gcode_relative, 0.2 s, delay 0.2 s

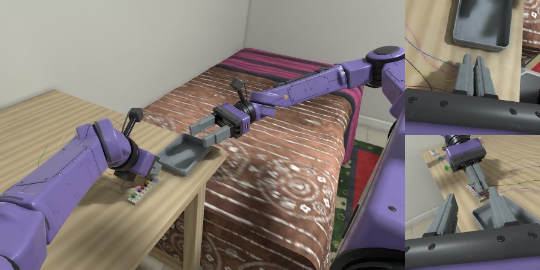R 502 -99 105, 29 94 -17, 96 -29 0, 50. L 554 16 42, 10 -67 -74, -99 -16 0, 7. Camera 150 371 486, 50 -67 -54, -78 -62 5

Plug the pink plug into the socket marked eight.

T1 G91 G1 X0.2 Y-0.3 Z-0.5
T2 G91 G1 X-0.9 Y0.3 Z-1.1 A0.0 B0.0 C0.0 S0.0
